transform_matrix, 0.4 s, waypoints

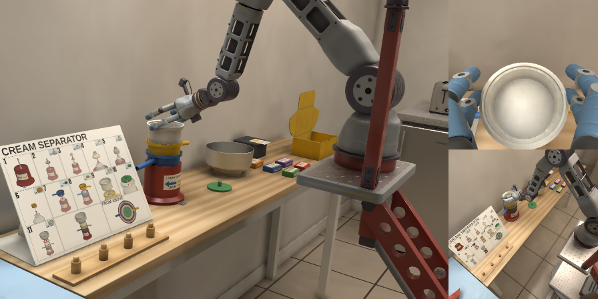R 828 0 268, 86 0 -52, -1 -100 0, 111, tips 18 -64 147, 18 63 147, -18 65 146, -18 -65 146. Base. Camera -212 1382 624, 49 -84 -25, -85 -52 8
matrix: 0.518 -0.005 0.855 0.828 -0.004 -1.000 -0.003 0.000 0.855 -0.002 -0.518 0.268; gripper: 0.111; thumb: 0.018 -0.064 0.147; index: 0.018 0.063 0.147; middle: -0.018 0.065 0.146; ring: -0.018 -0.065 0.146
base: 0.000 0.000 0.000

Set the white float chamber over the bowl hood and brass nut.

matrix: 0.518 -0.005 0.855 0.828 -0.005 -1.000 -0.003 0.000 0.855 -0.002 -0.518 0.267; gripper: 0.126; thumb: 0.018 -0.074 0.147; index: 0.018 0.074 0.147; middle: -0.018 0.061 0.152; ring: -0.018 -0.060 0.152
